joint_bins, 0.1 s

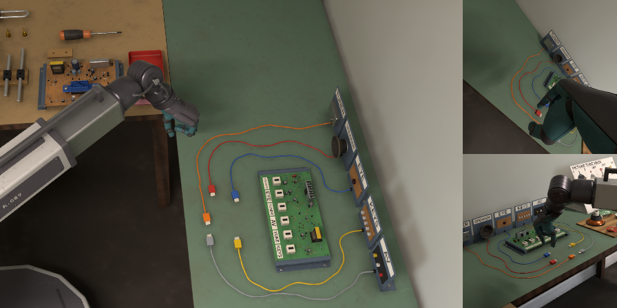R joints -17 94 130 -25 -77 35, 698 135 160, -20 -12 -97, 93 -34 -15, 14, tips 15 24 122, 15 71 123, 6 36 87, -9 31 78, -18 32 71. Torso joints 552. Base. Camera 333 -633 1396, 31 44 -84, 88 -48 7

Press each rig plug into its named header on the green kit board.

129 122 134 116 129 124 39 128 128 128 128 128 128 128 128 128 128 128 128 128 128 128 128 128 128 128
